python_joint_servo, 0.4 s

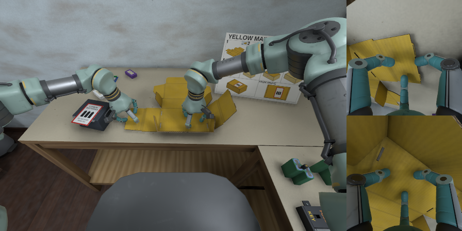R joints 106 15 -127 91 -93 69 134, 519 -84 13, 2 -1 -100, -7 100 -1, 60, tips 0 -42 143, 27 15 142, -35 22 142. L joints 86 44 -96 94 -109 78 130, 537 190 10, 7 -28 -96, -22 93 -29, 45, tips 0 32 133, 26 -15 132, -26 -15 132. Torso joints 283. Base. Head 0 48. Camera 99 2 516, 67 0 -74, 0 -100 0
right.servo_j([1.848, 0.269, -2.217, 1.591, -1.618, 1.198, 2.330])
right.gripper.move(0.060)
right.move_thumb(0.000, -0.042, 0.143)
right.move_index(0.027, 0.015, 0.142)
right.move_middle(-0.035, 0.022, 0.142)
left.servo_j([1.495, 0.762, -1.680, 1.643, -1.895, 1.363, 2.273])
left.gripper.move(0.045)
left.move_thumb(0.000, 0.032, 0.133)
left.move_index(0.026, -0.015, 0.132)
left.move_middle(-0.026, -0.015, 0.132)
torso.move(0.283)
base.move(0.000, 0.000, 0.000)
head.move(0.001, 0.839)

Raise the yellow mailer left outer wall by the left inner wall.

right.servo_j([1.814, 0.270, -2.223, 1.575, -1.620, 1.177, 2.320])
right.gripper.move(0.066)
right.move_thumb(0.000, -0.036, 0.143)
right.move_index(0.038, 0.023, 0.145)
right.move_middle(-0.037, 0.023, 0.145)
left.servo_j([1.517, 0.751, -1.674, 1.647, -1.886, 1.384, 2.277])
left.gripper.move(0.031)
left.move_thumb(0.000, 0.026, 0.132)
head.move(-0.001, 0.838)
